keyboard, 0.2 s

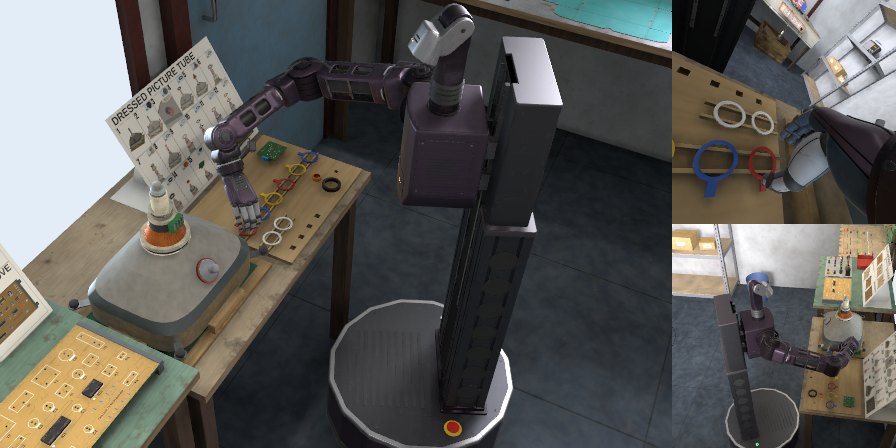R -168 1305 1357, -1 100 -4, 54 -3 -84, 52, tips 13 7 104, 18 71 105, 3 72 105, -10 72 102, -23 74 92. Base. Camera 2067, 2 70 72, 100 -3 0

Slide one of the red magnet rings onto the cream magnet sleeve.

> f8 w1 q1
